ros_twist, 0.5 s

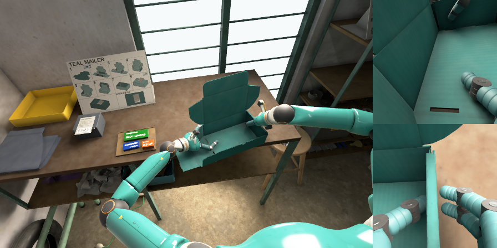R 654 -113 862, 61 16 -77, 24 -97 -1, 12, tips 0 -15 144, 12 14 145, -12 15 145. L 623 94 844, 43 -86 -28, -90 -36 -26, 66, tips 0 41 145, 12 -42 147, -12 -42 147. Base. Camera 31 228 1562, 69 -3 -72, -11 -99 -7

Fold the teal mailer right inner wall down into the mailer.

right_twist: {linear: {x: 0.023, y: 0.006, z: -0.024}, angular: {x: -0.04, y: 0.17, z: 0.00}}
right_gripper: {position: 0.011}
right_thumb: {thumb_x: 0.000, thumb_y: -0.006, thumb_z: 0.002}
right_index: {index_x: 0.000, index_y: 0.000, index_z: 0.000}
right_middle: {middle_x: 0.000, middle_y: -0.001, middle_z: 0.002}
left_twist: {linear: {x: 0.000, y: 0.000, z: 0.000}, angular: {x: 0.00, y: 0.00, z: 0.00}}
left_gripper: {position: 0.082}
left_thumb: {thumb_x: 0.000, thumb_y: 0.002, thumb_z: 0.000}
left_index: {index_x: 0.000, index_y: -0.002, index_z: -0.002}
left_middle: {middle_x: 0.000, middle_y: 0.000, middle_z: 0.000}
cmd_vel: {linear: {x: 0.000, y: 0.000}, angular: {z: 0.000}}
